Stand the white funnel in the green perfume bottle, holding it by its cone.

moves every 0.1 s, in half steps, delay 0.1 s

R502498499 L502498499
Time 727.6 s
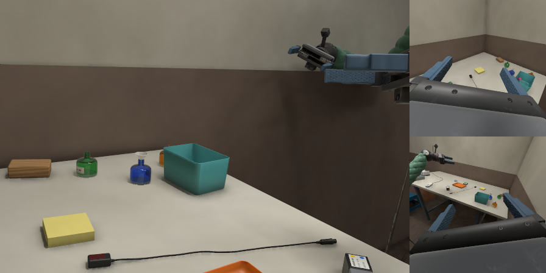C514 R582515576447507415420464547110e711524698 L545511393401507510512522597110e686581440

L497502503501500498500
L491506510501500496495
R501498496 L479514523500498492500
L465522540502496486490
L452530559504496480500
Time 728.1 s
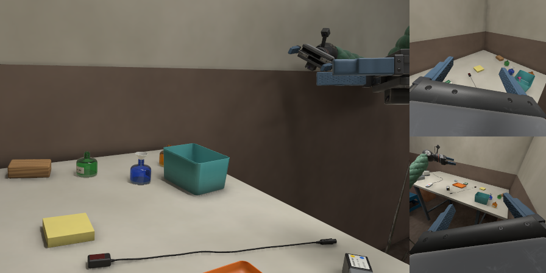C514 R582515576447507415420464547110e711524698 L541514397401512509512521597100e684582441

L444536569503496476495
R502496499 L441538574503496474500
R502496499 L438538576503496474495
L439538572503496474500
L441540572503496474495e428500546
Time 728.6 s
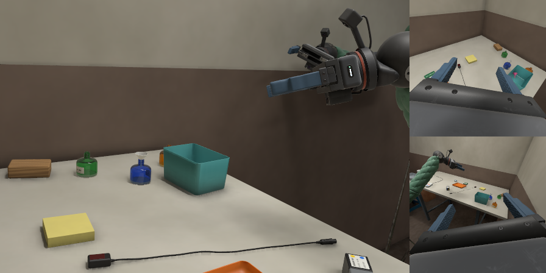C514 R582515576447507415420464547110e711524698 L524524417406533506512516598090e668584452

L442540570503496474500e418498580
L441538574503496474495e407492604
L440538576503496474500e406484622
L441538574503494474495e414478615
L443538575503494474500e428476583
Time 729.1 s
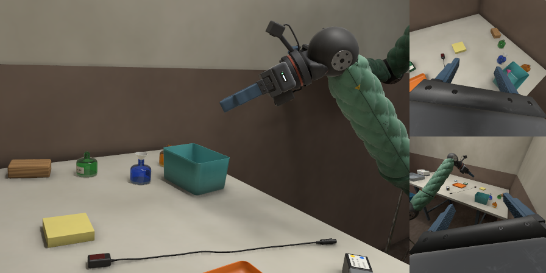C514 R582515576447507415420464547110e711524698 L508536437416554504511510599075e646582476

L443538575503496474495e435476558
L441538572503496474500e438476547
L443538573503496474495e439474545
L441538574503496474500e437472544
L441538572503494474495e439470538
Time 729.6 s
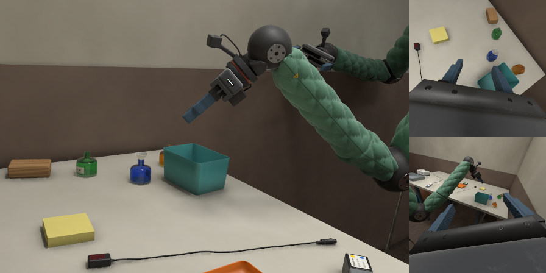C514 R582515576447507415420464547110e711524698 L491547458432573503508504600065e628576492

L442544570503494474500e438468534
L442550564503496474500e439466530
L446554549502498480500e450472521
L451552533e470482510
L463544518e485492502
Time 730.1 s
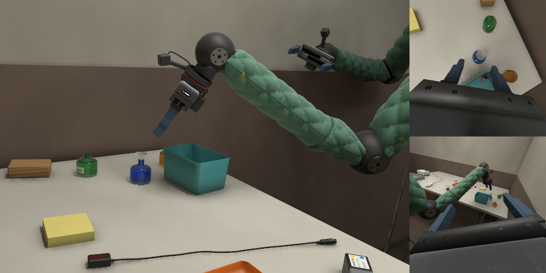C514 R582515576447507415420464547110e711524698 L475560475449586502505501600060e614568501

L477530506e492496500
L492514500e494498498
Le496498499
L501498498
hold
hold
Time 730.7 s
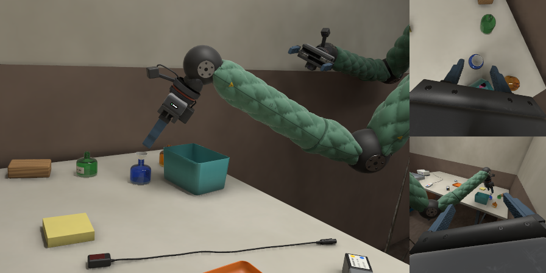C514 R582515576447507415420464547110e711524698 L470566477449586502505501600060e612567501

hold
hold
L504496495
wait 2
L501496496
hold
L501498498500498500497
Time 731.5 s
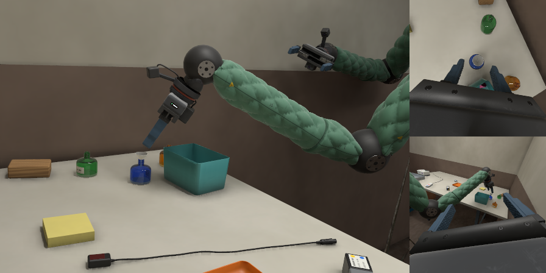C514 R582515576447507415420464547110e711524698 L470566477449586502505501600060e612567501

L496506499
L492516500502500501495
L485530500
L479538500
L480534498e489500488
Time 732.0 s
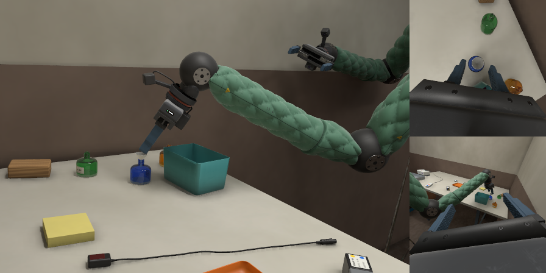C514 R582515576447507415420464547110e711524698 L468571477449586503505500600052e612567501

L486522498
L494510498
L501500498
hold
L502498499500500500474
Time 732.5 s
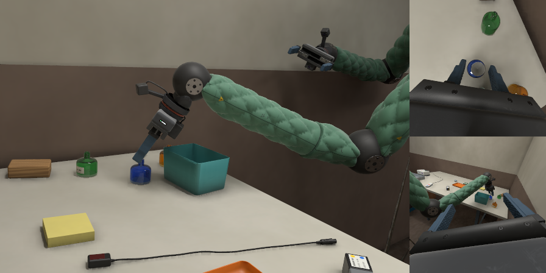C514 R582515576447507415420464547110e711524698 L465576477449586502505500600052e611567499

hold
hold
hold
hold
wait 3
L501488498
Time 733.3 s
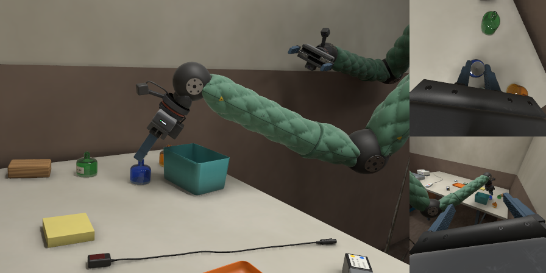C514 R582515576447507415420464547110e711524698 L465576477449586502505500600029e611568499

L501476498
L501458498
L499446498
L479446502e459478496
L452452507e440468491
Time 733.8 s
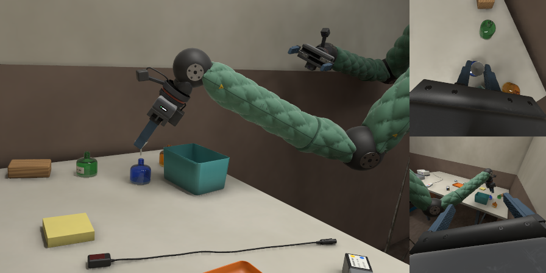C514 R582515576447507415420464547110e711524698 L464567477448586502505500600029e608566500

L428480512500502500500e432460490
L412504516e428450510
L419516514500502500500e434446526
L433512514e445454517
L458506509
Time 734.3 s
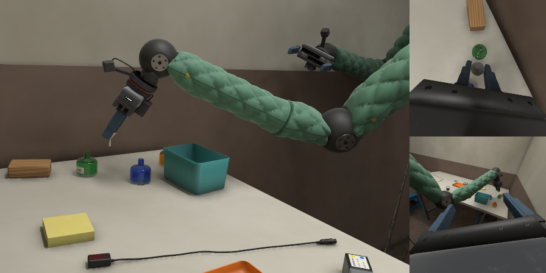C514 R582515576447507415420464547110e711524698 L444566481449586503506500600029e592555502

L477502501
L492500500
hold
L501498498
hold
hold
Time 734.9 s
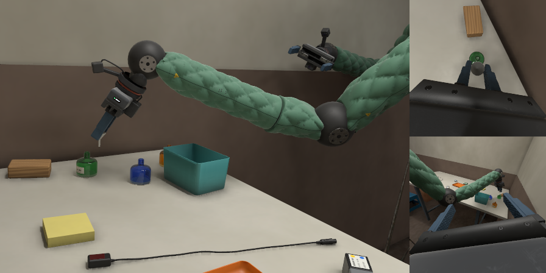C514 R582515576447507415420464547110e711523698 L439566482449586503506500600029e587551502

hold
L494496498
L485498500502500499500
L473500500
L467502499504500499500
L475506499
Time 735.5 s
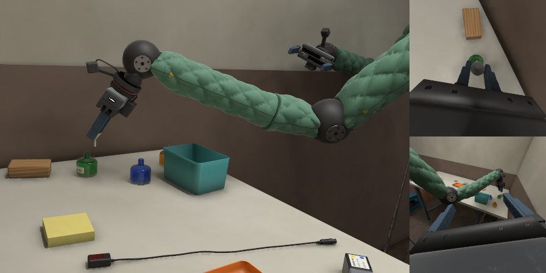C514 R582515576447507415420464547110e711524698 L435567482449586504506499600029e584549501

L487510500502500499500
L498516499
L501518498
L502522499
L502522499
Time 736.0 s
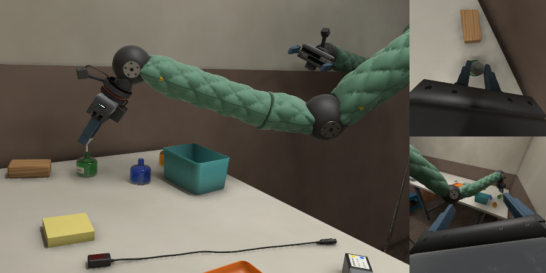C514 R582515576447507415420464547110e711523698 L431571483450586505506497600029e581547500

L501520498
L501516498
L503508497
hold
hold
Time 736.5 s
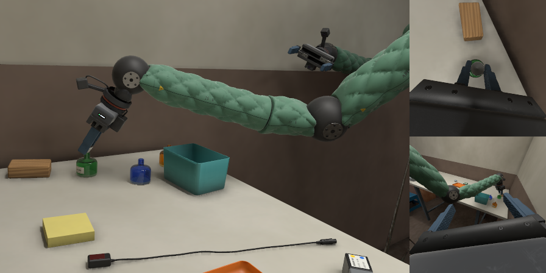C514 R582515576447507415420464547110e711523698 L431576483450587505506497600029e582548499

hold
L501496498500500500517
hold
hold
hold
L505494497
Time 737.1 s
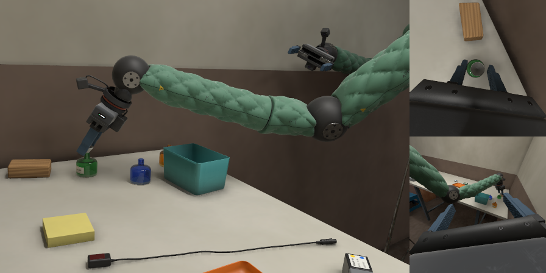C514 R582515576447507415420464547110e711523698 L431576483450586505506497600046e582548499

L507486498
L513472498500500500505e499500498
L522454496
L531438494500500500505
L537424494
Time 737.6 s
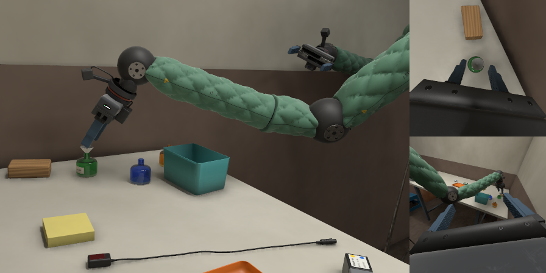C514 R582515576447507415420464547110e711524698 L435569482450586505506498600056e583549500

L537424494500500500503
L533432493e498496506
L524448495e496496501
L516468494
L509482496
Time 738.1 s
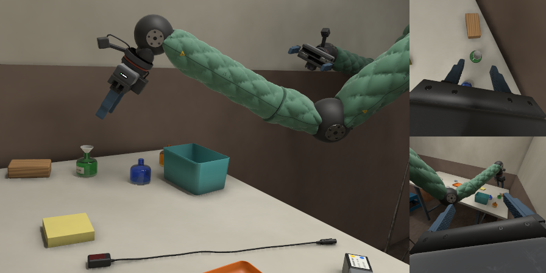C514 R582515576447507415420464547110e711524698 L443552481450586505506498600059e586549504

hold
hold
hold
hold
hold
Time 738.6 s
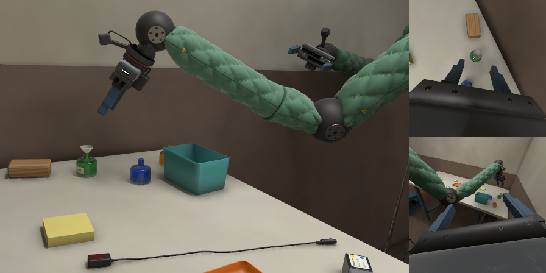C514 R582515576447507415420464547110e711524698 L444551481450586505506498600059e586549504

hold
hold
hold
hold
hold
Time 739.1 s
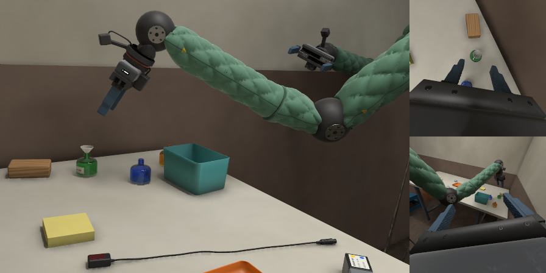C514 R582515576447507415420464547110e711524698 L444551481450586505506498600059e586549504

done
